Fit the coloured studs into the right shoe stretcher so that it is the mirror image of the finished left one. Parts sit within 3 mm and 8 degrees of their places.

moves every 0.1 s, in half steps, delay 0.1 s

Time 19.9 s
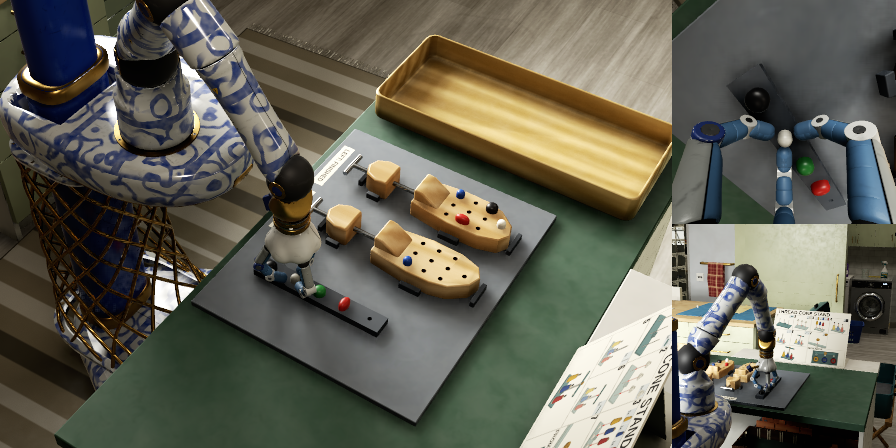C546 R486832531501600501600499496024t500480632i518510632m483510632e443708561

Rt500499500
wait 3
Rt500503500i497499500m502498500
Rt500505500i496498500m504497500
hold
Rt500504500i496498500m504498500
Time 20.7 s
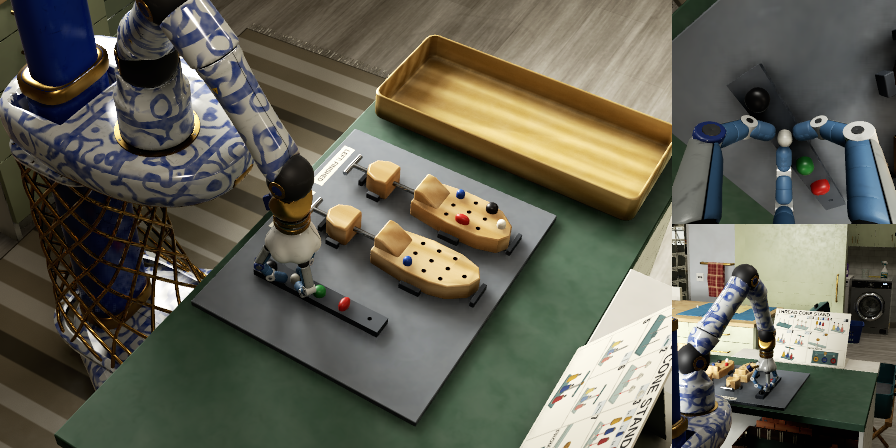C546 R486832531501600501600499496022t500481632i517510632m483510632e443708561

Rt500504500i496498500m504498500
Ri496498500m504498500
Rt500499499i499499499m501500499
Rt500500498i497498497m503498497
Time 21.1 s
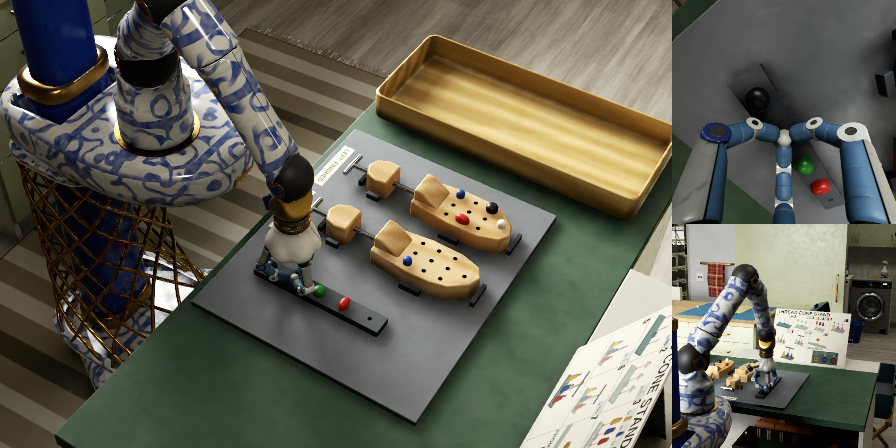C546 R486832531501600501600499496013t500486633i513508633m487507633e443708561

hold
Rm502499498
Ri498499499
R500496500
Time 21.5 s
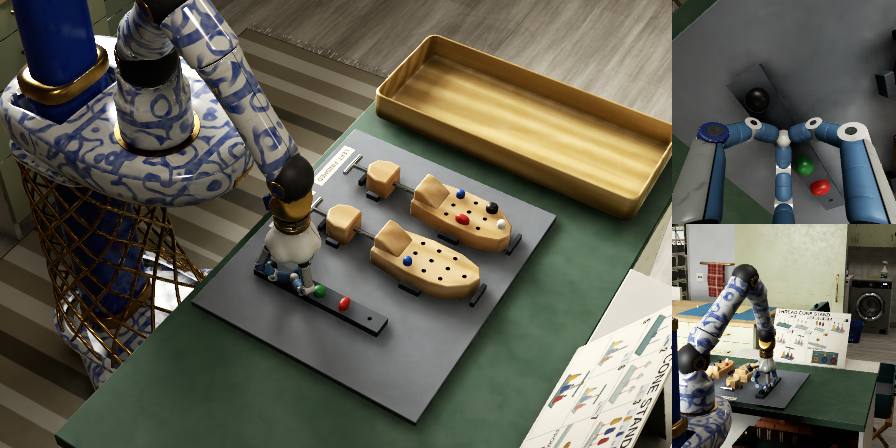C546 R486832531501600501600499496013t500485632i512507632m488506632e443708561

R500492500m502499499
R500488500
R500484500
R500480500
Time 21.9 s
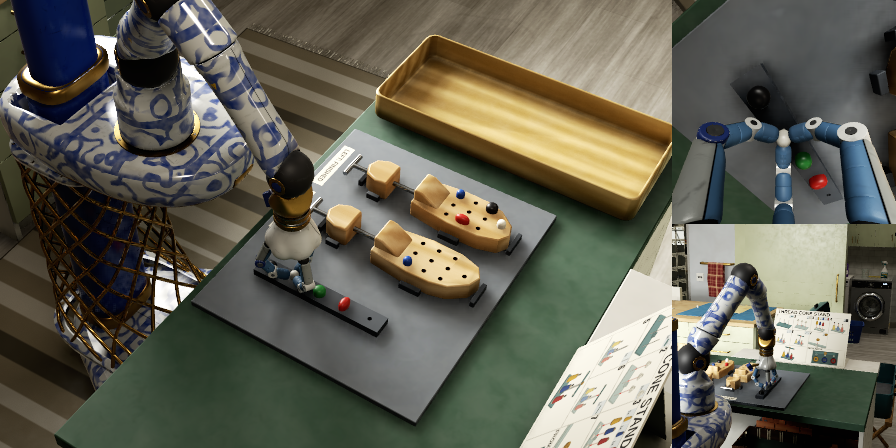C546 R486830531501600501600499496013t500485631i513507632m487506632e442707562

R503476501499500498500t500501500
R512462500495500496500
R526446501490500492500
R555442502484500484500
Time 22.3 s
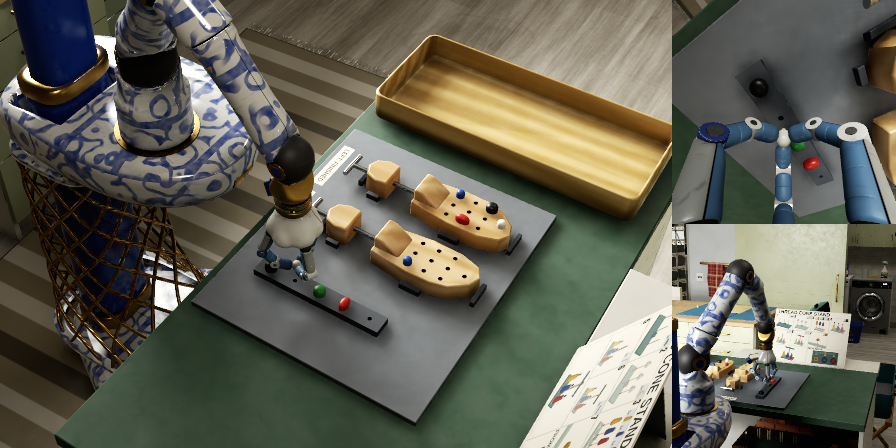C546 R488823531502600500600498496013t500485632i513507632m487506632e440704566

R580448501479500477500
R593460500480500475500
R599474499483498475500
R605484500489498481500
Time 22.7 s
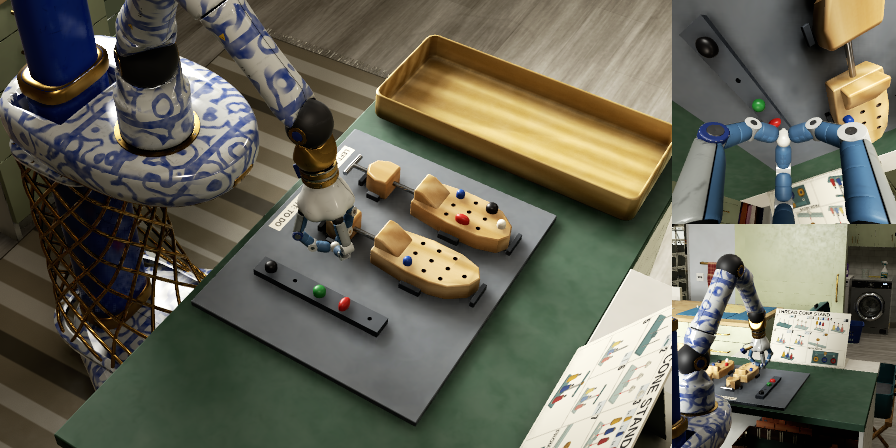C546 R507810530519597484598480498013t500485632i513507632m487506632e441699574

R608492498497500488500
R610498497505500497500
R610504497510500505500
R609512495515500517500
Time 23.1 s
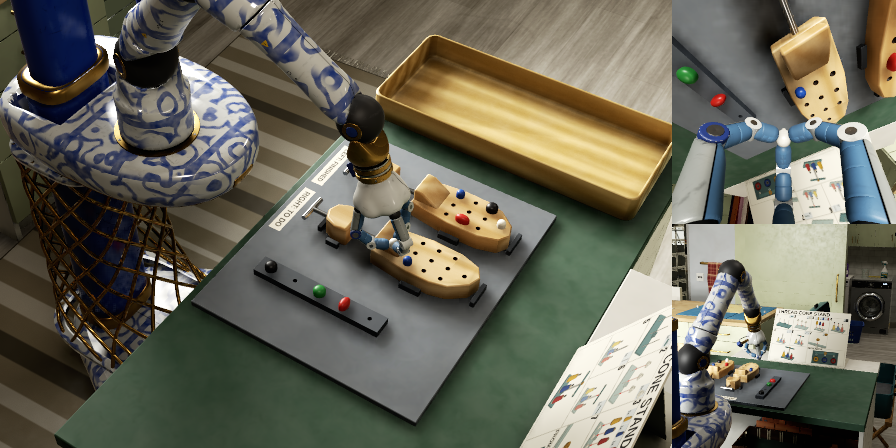C546 R531808530524596484597475498013t500485632i513507632m487506632e452705571

R605518496519498524500
R591524497518498522500
R577526496515500521500
R555532498509500515500
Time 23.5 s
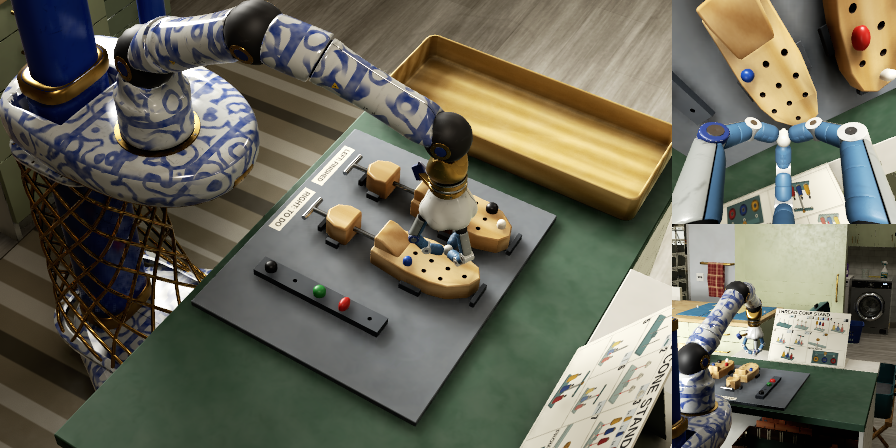C546 R552812530507600498600493496013t500485632i513507632m487506632e473726563

R531538498502500508500
R515530498499500503500t500502499
R506518499500500500500
R502510499
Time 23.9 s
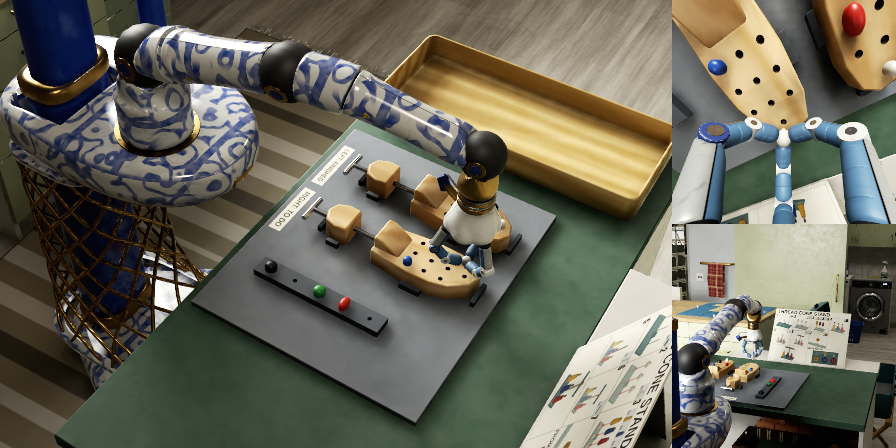C546 R559819529500600501600500496013t500485632i513507632m487506632e485745563

R499508498
hold
hold
hold
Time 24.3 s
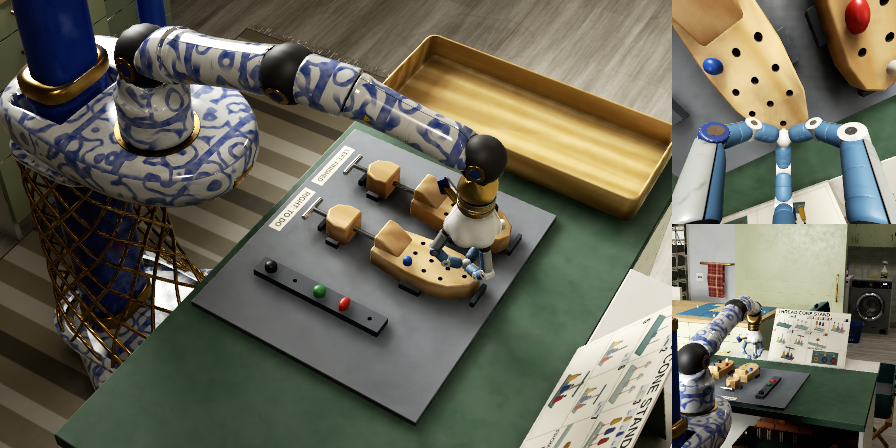C546 R559820529501600501600499496013t500485632i513507632m487506632e486746563

R500502500
R500508500
R500512500
R499512498
R499512498
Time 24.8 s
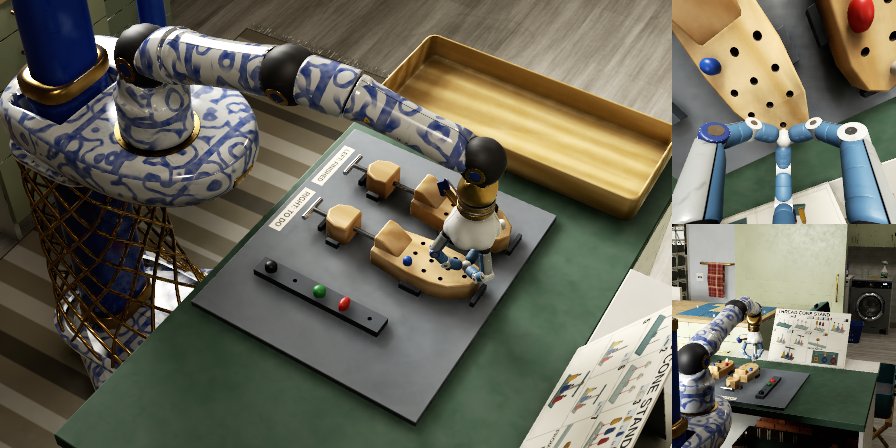C546 R559821529501600501600499496013t500485632i513507632m487506632e486746563

R498512501
R500512500
R500508500
R498508501
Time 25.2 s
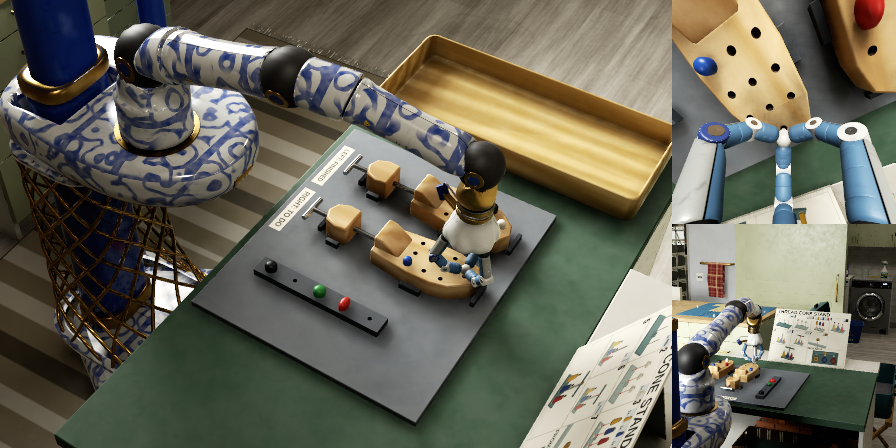C546 R559823529501600501600499496013t500485632i513507632m487506632e486747563

R498506501
R500506500
R500508500
R500510500
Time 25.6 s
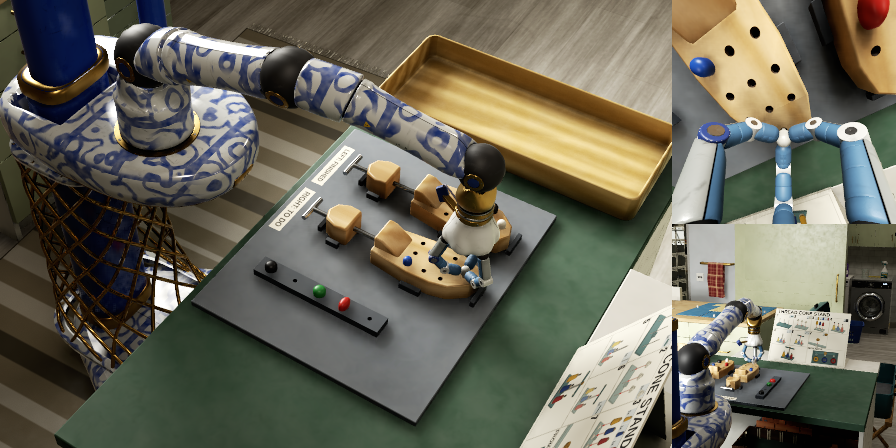C546 R559824529501600501600499496013t500485632i513507632m487506632e486747563

R500512500
R500512500
R500508500
hold
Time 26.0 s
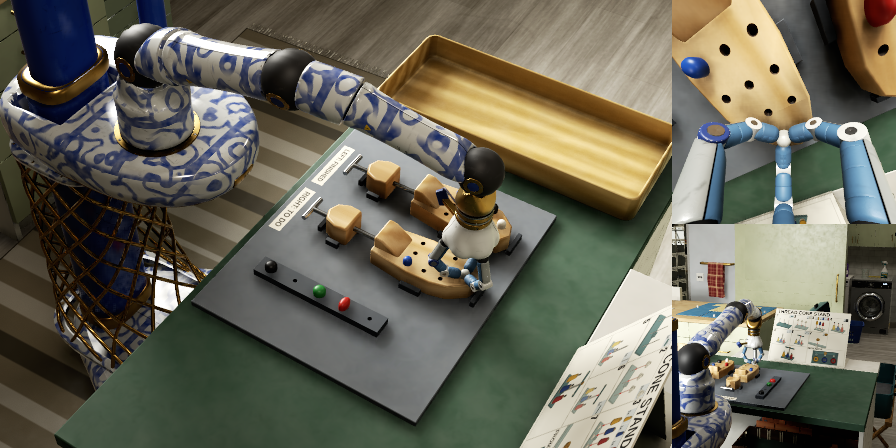C546 R559827529501600501600499496013t500485632i513507632m487506632e486748562

hold
Rt500501500i499499499m501499500
R500500500t500501500m501500500
Rt500499500i501500500m499500500
Rt500498500i501501500m499501500
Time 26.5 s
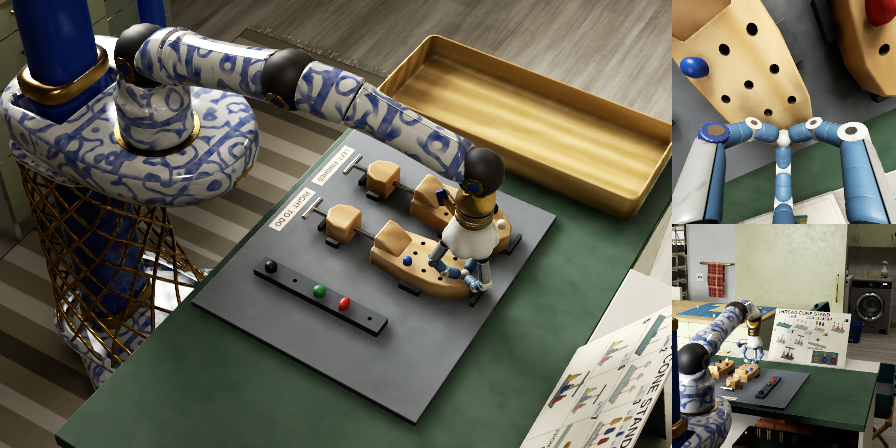C546 R559826529501600501600499496013t500485632i513507632m487507632e486748562

Rt500498500i502501500m498501500
Rt500497500i502502500m498502500
R498500501t500494500i506504500m494504500
R498496501t500494500
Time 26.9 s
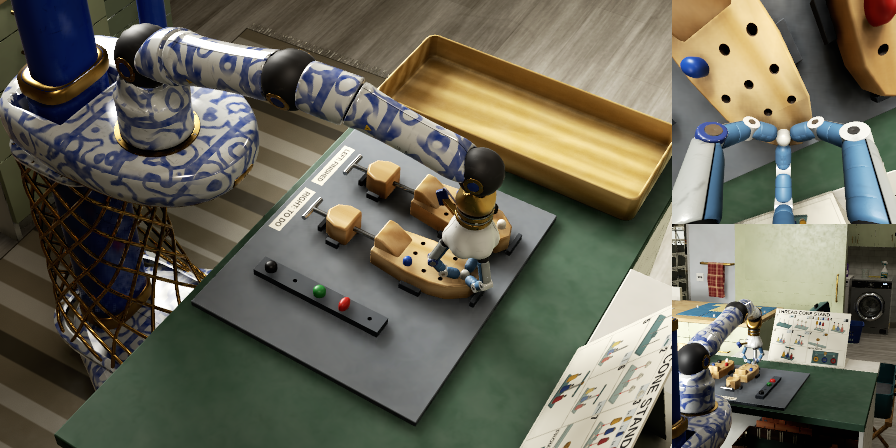C546 R559826529501600501600499496018t500483632i515508632m485508632e486748562

R500488500
R497478499
R480472502497502495500m499501500
R460468503494504490500
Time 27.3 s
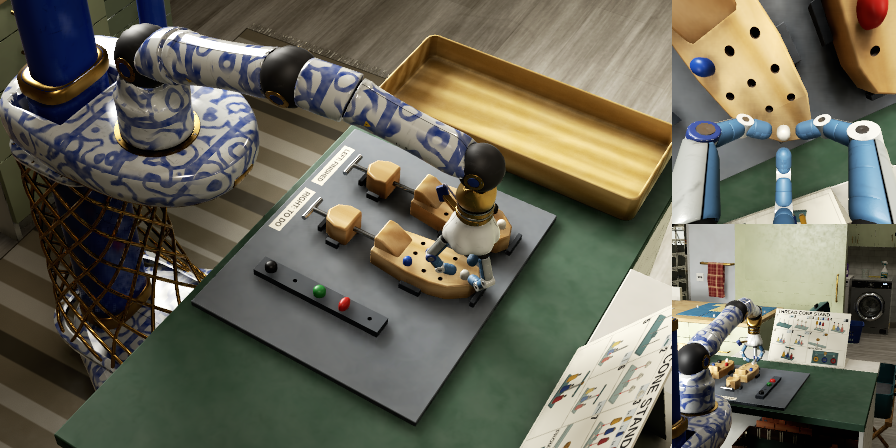C546 R559823529501600501600499496030t500477632i520511632m480511632e486746563

R436470506490506483500
R419476509487508478500e404376511
R404482511486510476500
R397490515487512478500
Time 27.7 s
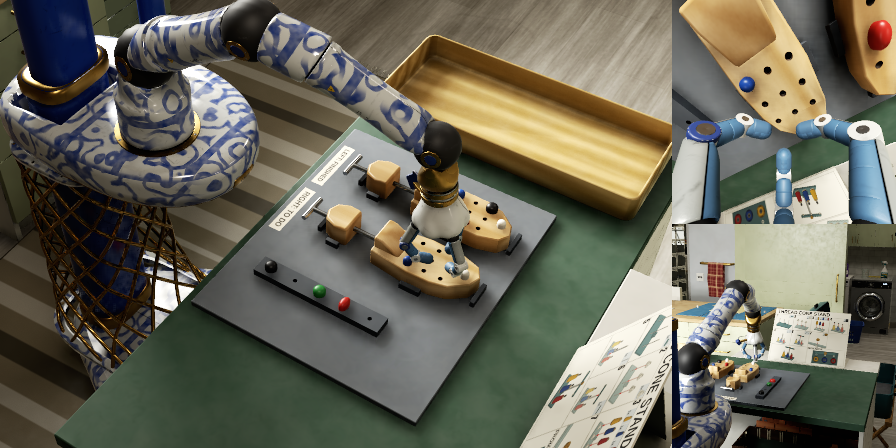C546 R546816530514599493599486492030t500477632i520512632m480512632e469722563

R394496514490512483500
R394498514493514488500
R397502511498514497500
R397506511505514504500
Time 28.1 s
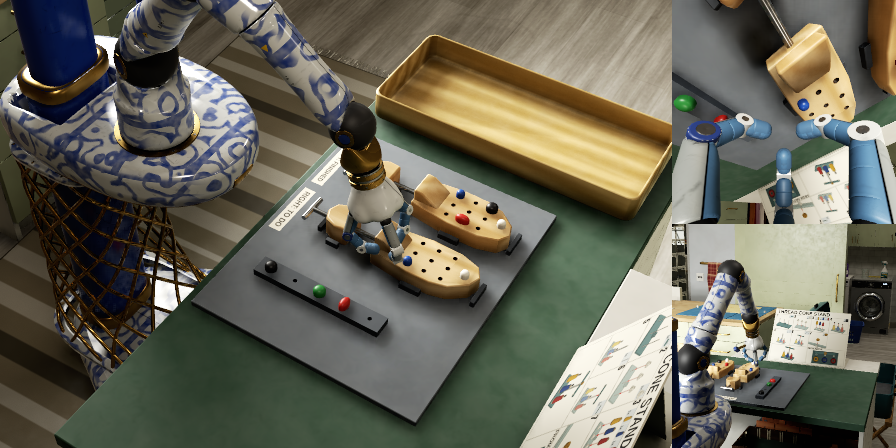C546 R526814532527595483595471486030t500477632i520512632m480512632e451704573

R398512510509514511500
R398514510514514515500
R404518511520512521500
R406522510522510524500
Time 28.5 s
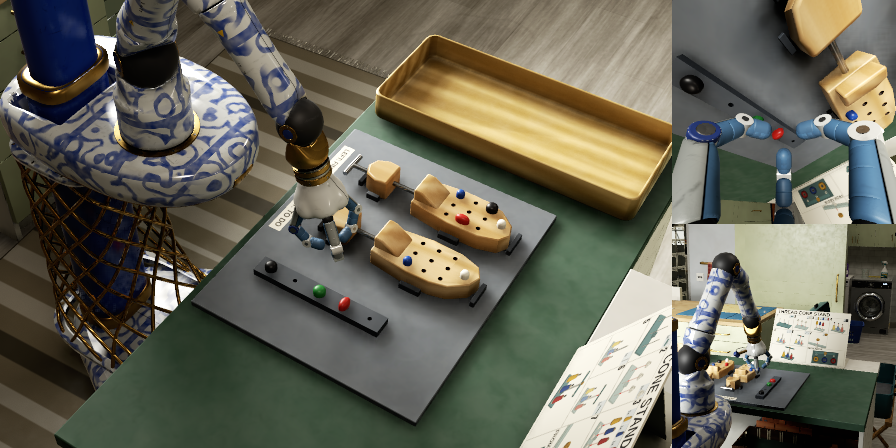C546 R503815535522596483593474475030t500477632i520512632m480512632e440698578

R413532506522510522500
R418542507521508520500
R440544505515506514500
R472540503507504508500
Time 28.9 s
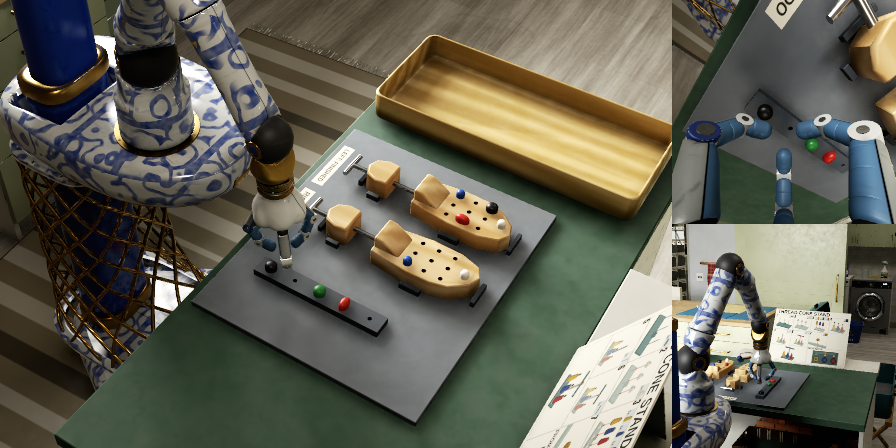C546 R482820537507600496593493464030t500477632i520512632m480512632e437699574

R489530502
R497516499
hold
hold
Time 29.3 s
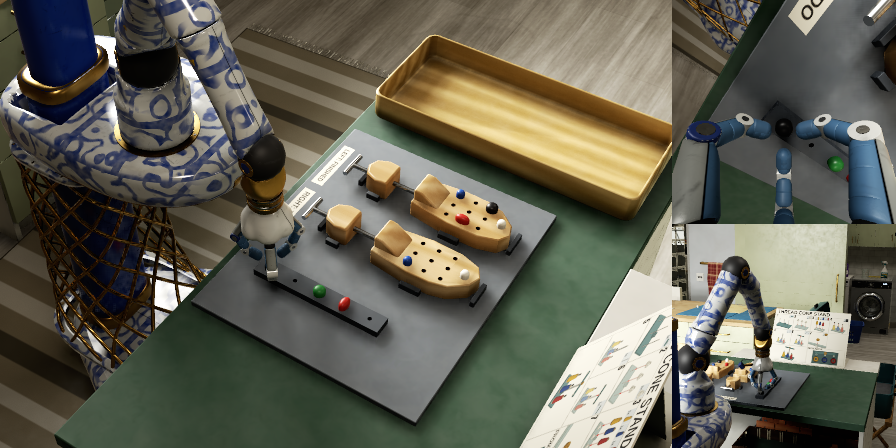C546 R476827537502600501593499462030t500477632i520512632m480512632e438701570

hold
R501506502
R501510502
R500512500
R498514501
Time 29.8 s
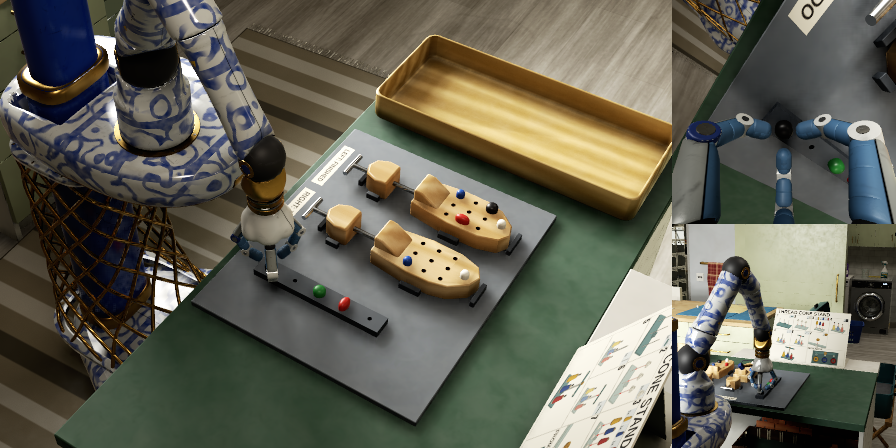C546 R476828538502600501593499462030t500477632i520512632m480512632e439701569

R500514500
R500514500
R500512500
R501508502
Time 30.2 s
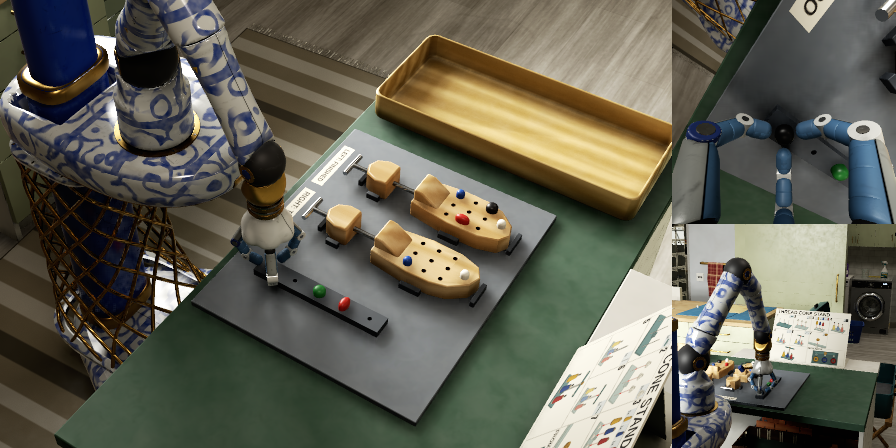C546 R476831538502600501593499462030t500477632i520512632m480512632e440703568

R501508502
R500508500
R500502500
R500502500t500500501m500500501
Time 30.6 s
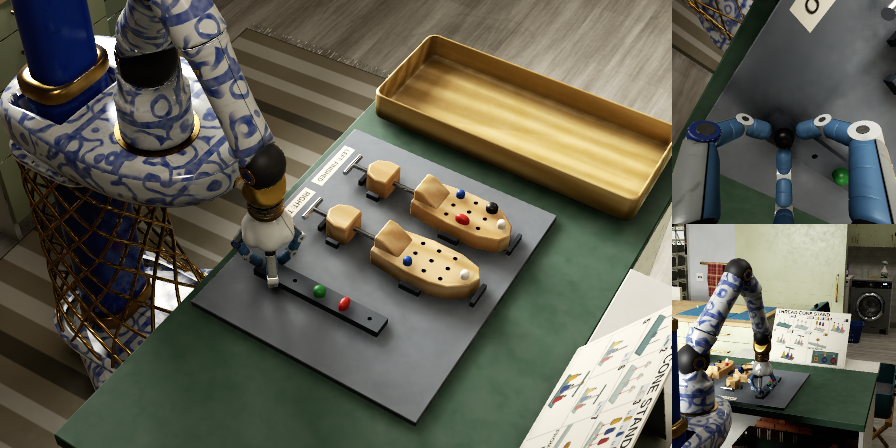C546 R476832538502600501593499462030t500477632i520512632m480512632e440703567

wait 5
Rt500505500i496498500m504497500
hold
Rm504497500
Rt500503500i496498500m504498500
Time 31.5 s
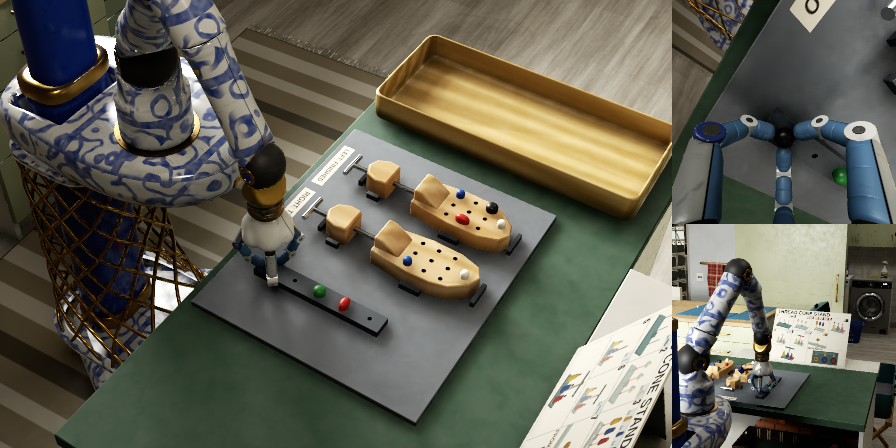C546 R476832538502600501593499462024t500481633i517510632m483510633e440703567

Rt500503500i496498500m504498500
Rt500501500i500500501m500501500
Rt500500499i498499498m503499498
Rt500501498i497498497
Rt500502499i496497498m504497498
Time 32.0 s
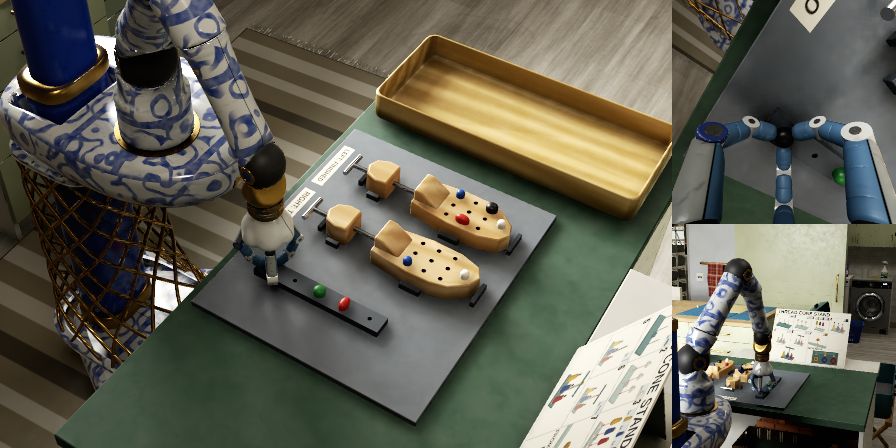C546 R476832538502600501593499462019t500482633i516509633m485509633e440703567

hold
R500500500i497498499
R500494500
R500490500
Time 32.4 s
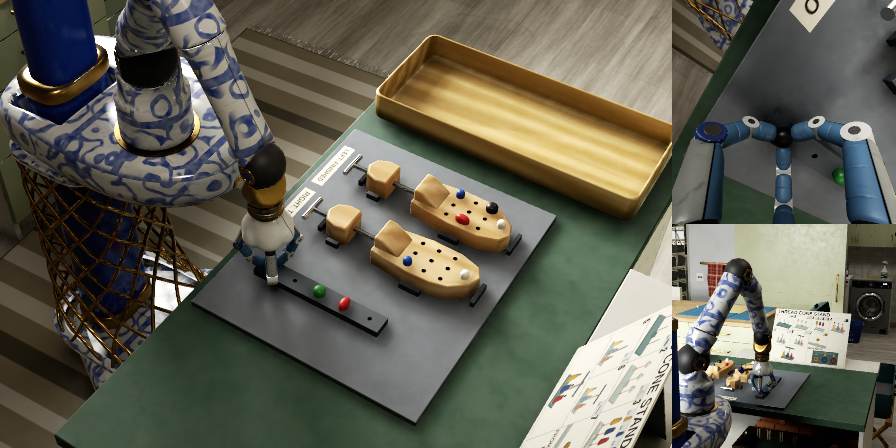C546 R476832538502600501593499462018t500482632i515508633m485508632e440703567

R500486500
R500484500
R500480500
R506468499499500498500
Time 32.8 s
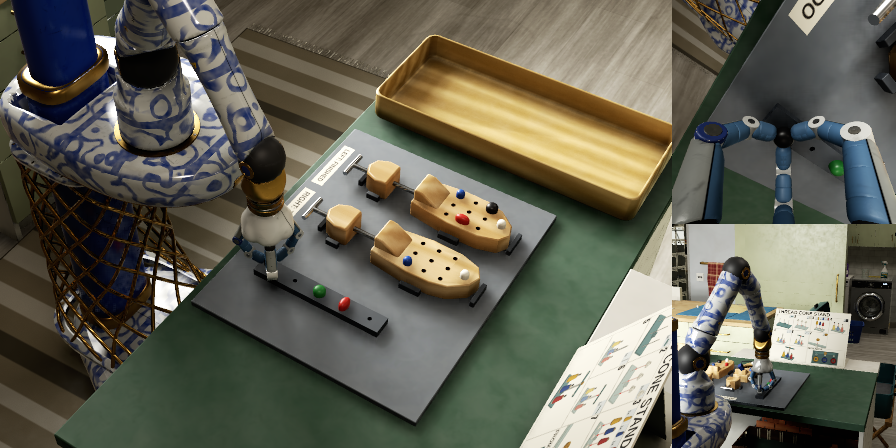C546 R476828538502600501593499462018t500482633i515508633m485508632e439701569

R518452499495500496500
R540444497489500490500
R570444493483500483500
R587454490478500478500
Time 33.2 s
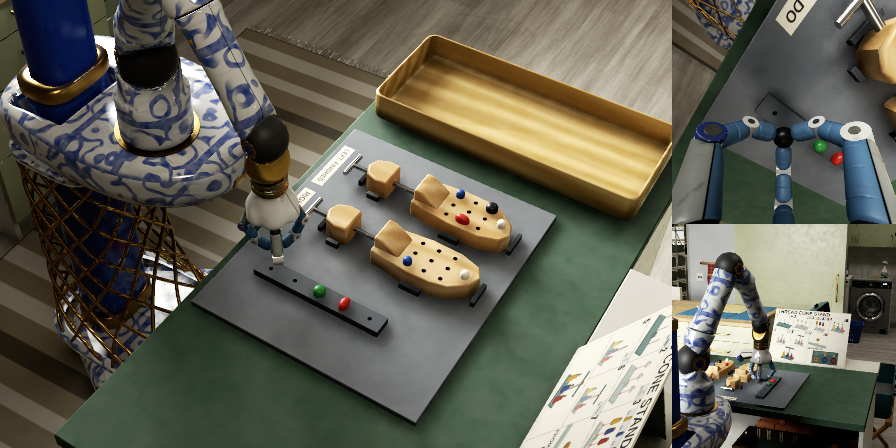C546 R479819537504600498592495462018t500482633i515508633m485508632e436697577

R595468487478500476500
R600480489484500477500
R606488486491500482500
R607496485499500491500
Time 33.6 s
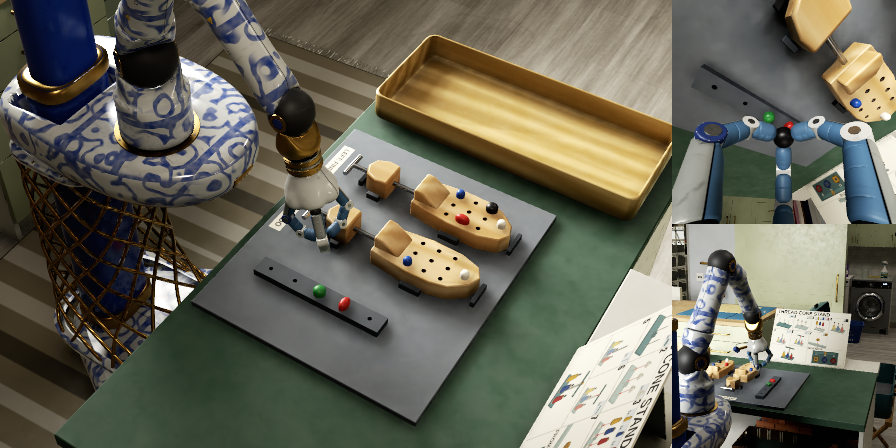C546 R502809534522596482590473465018t500482633i515508633m485508632e439696581

R609502484505500501500
R612508484513498511500
R609514484519498519500
R603522485519500524500
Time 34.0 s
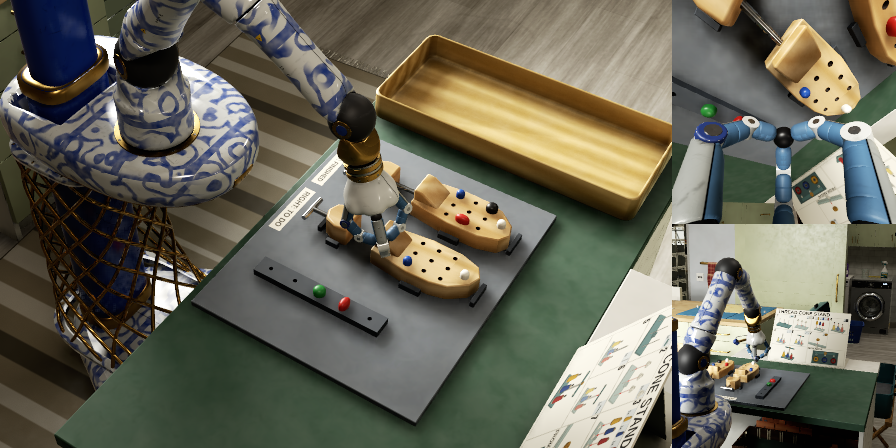C546 R523808531523596485589473464018t500482633i515508633m485508632e453705572

R597530486519500524500
R572536487513500518500
R540538492506500510500
R520530498
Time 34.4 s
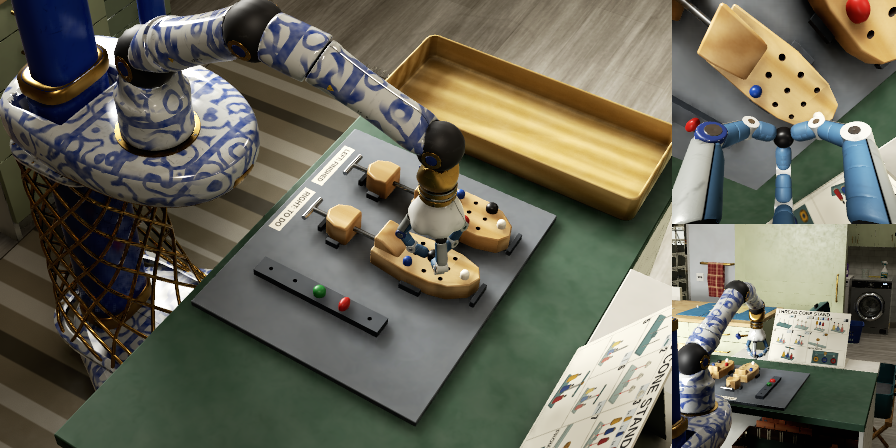C546 R545814528504600499592496462018t500482633i515508633m485508632e475728563

R506520499
R502512499
R499508498
hold
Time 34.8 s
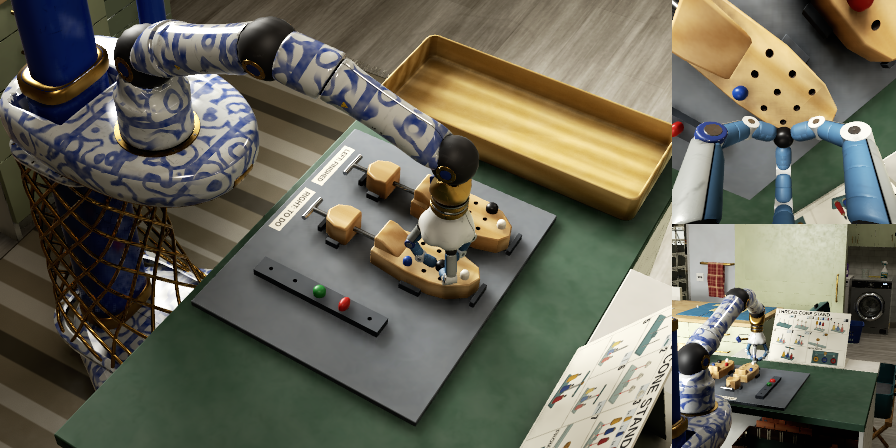C546 R548819528501600501593499462018t500482633i515508633m485508632e478734562

hold
R500502500
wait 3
R500504500i496499498m502498499
R501508502
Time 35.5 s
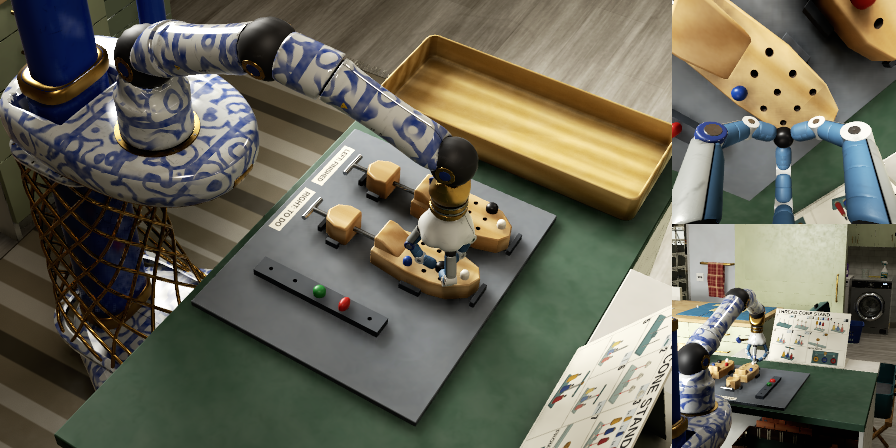C546 R548820528502600501593499462018t500482633i515508633m485508632e478734562

R501512502
R500514500
R500512500
R500510500
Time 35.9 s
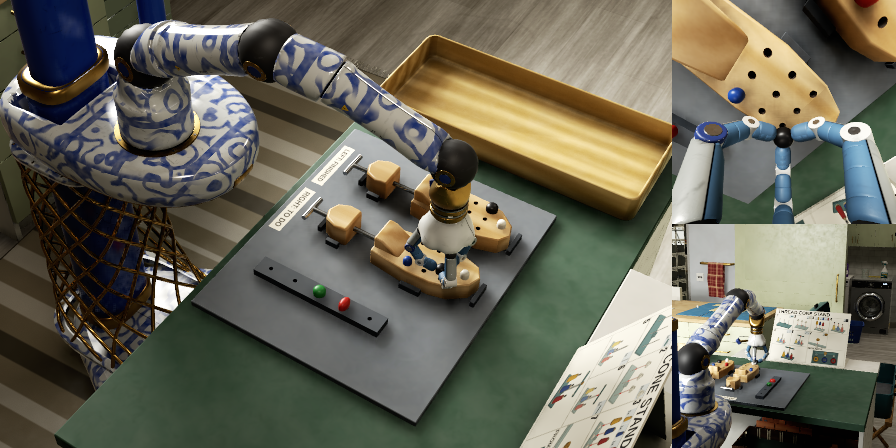C546 R549822528502600501593499462018t500482633i514509632m485507633e478734562

R500510500
R500508500
R500508500
hold
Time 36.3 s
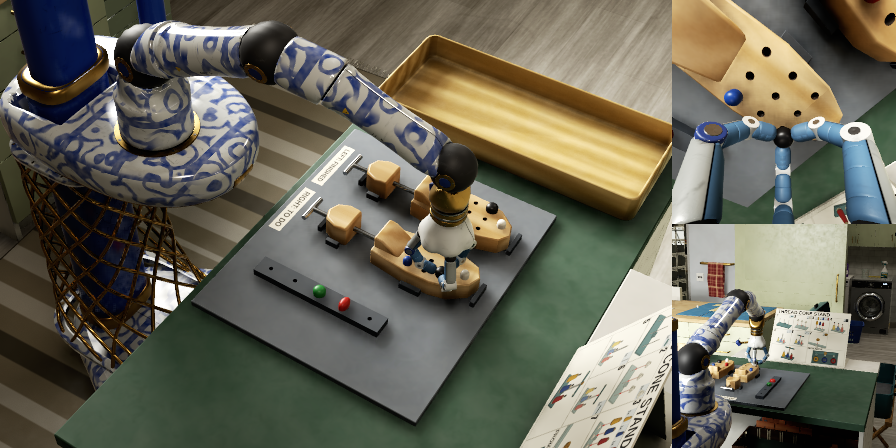C546 R549824528502600501593499462018t500482633i514509632m485507633e479735562

R500508500
R500510500
R500512500i498497498m503499498
R500512500
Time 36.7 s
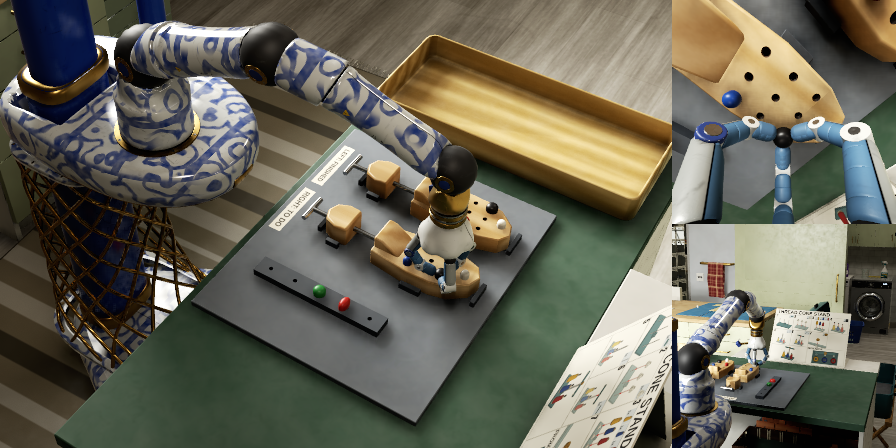C546 R549825528502600501593499462018t500482633i514509632m485507633e479736562

R500510500
hold
hold
Ri497499498
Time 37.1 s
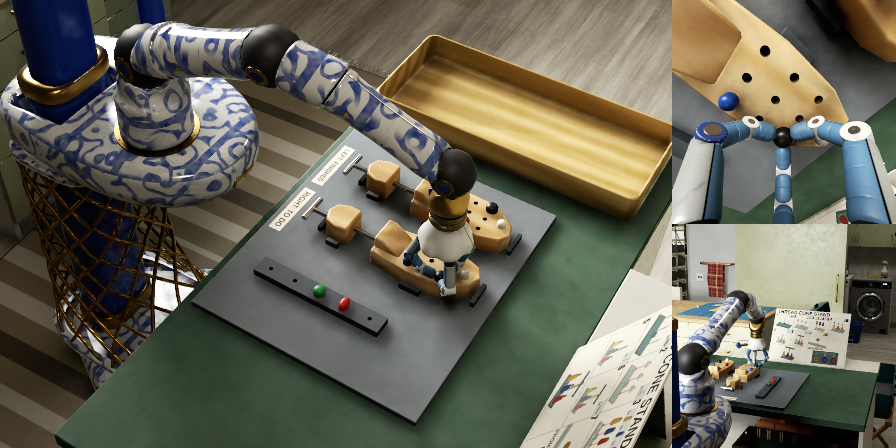C546 R549826528502600501593499462018t500482632i515508632m485508632e479736561

R500500500t500501499i499499499m501499499
Rt500499500i501500500m499500500
Ri501500500
Rt500498500i502501500m498501500
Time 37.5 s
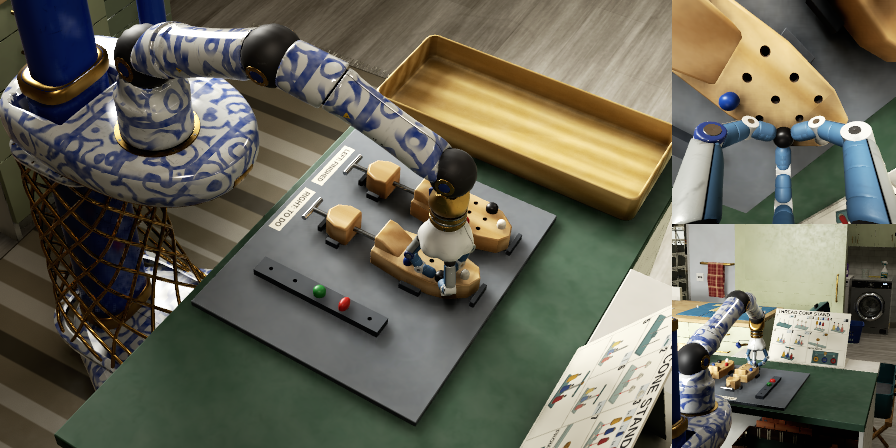C546 R549826528502600501593499462019t500482633i516508632m485508633e479736562

Rt500498500i502501500
R499500498t500497500i503502500m497502500
R499498498m497502500
R498488501m498502500
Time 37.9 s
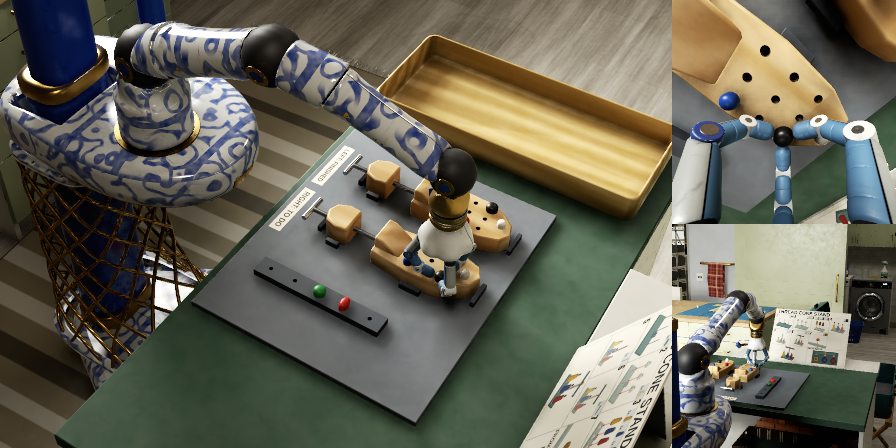C546 R549826528502600501593499462024t500479633i518510632m483509633e479736561

R498480501i501501500
R490476499497498495500
R482476497494496490500
R469476495488494484500
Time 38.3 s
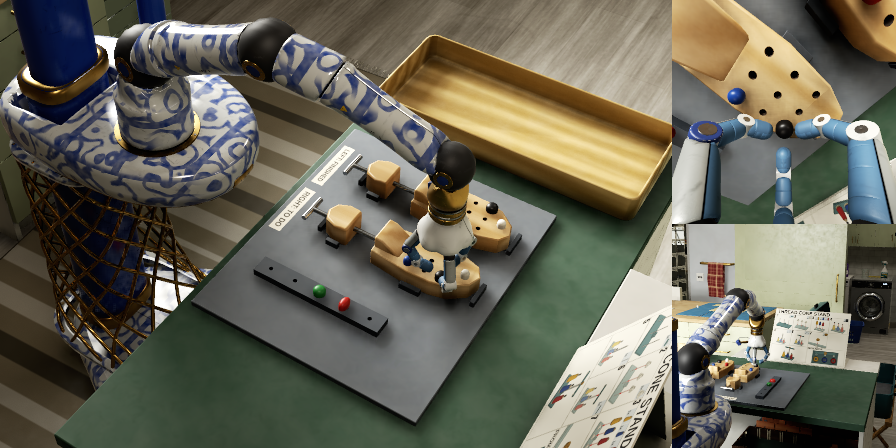C546 R548822528503600500593497463028t500478633i519511633m481511633e477732562

R458482492484492477500
R450486490481488476500
R444490489480486479500e429436514
R432494487482484485500
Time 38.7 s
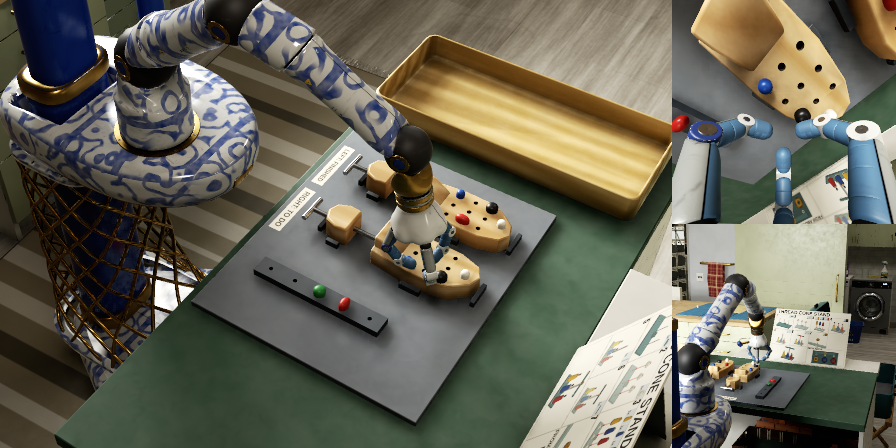C546 R540817526519598489593478470029t500478633i520511633m481511633e465717565

R421500485485480495500
R422506484493478509500
R429512482504480519500
R443518483513484525500
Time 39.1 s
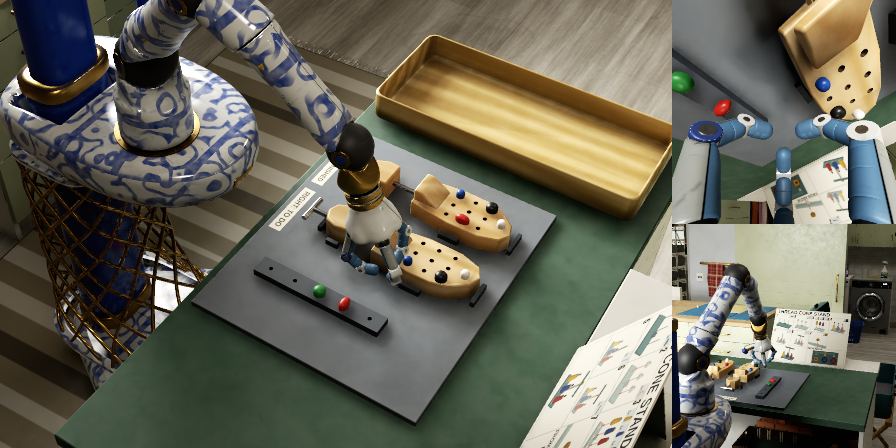C546 R523816522526595482595472487029t500478633i520511633m481511633e452708566

R451520485518488526500
R461526489519490524500
R468532489520490521500
R480534493514494515500
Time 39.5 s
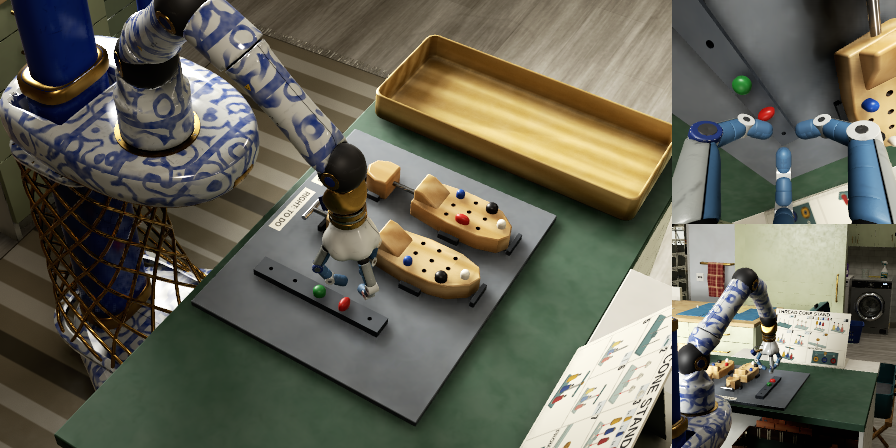C546 R512821519510599496599490495029t500478633i520511633m481511633e450713559

R489534497508496509500
R496524500
R499512498
hold
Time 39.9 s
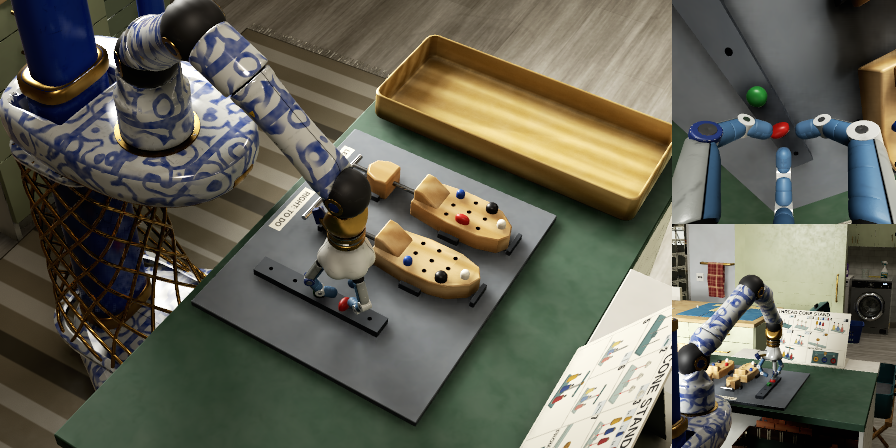C546 R508827519501600504600499499029t500478633i520511633m481511633e452719553

hold
R500504500
R499508498
R499510498499500498500
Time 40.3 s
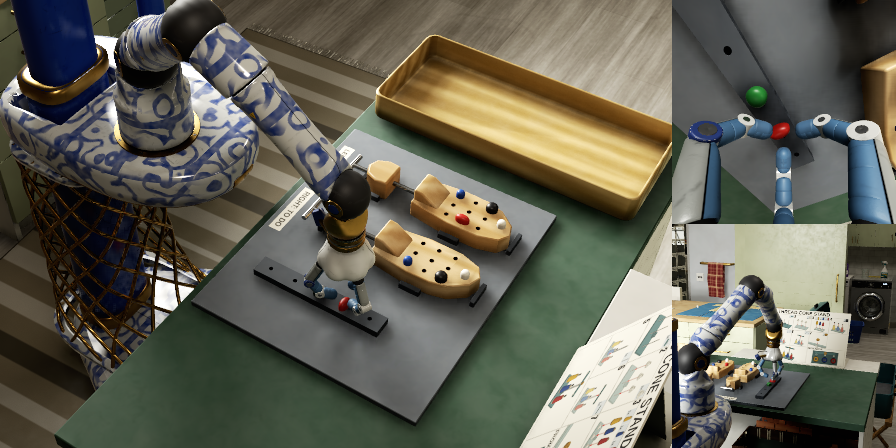C546 R508827519502600503600498499029t500478633i520511633m481511633e452719553

R501512497
R500512500
R500512500
R500512500
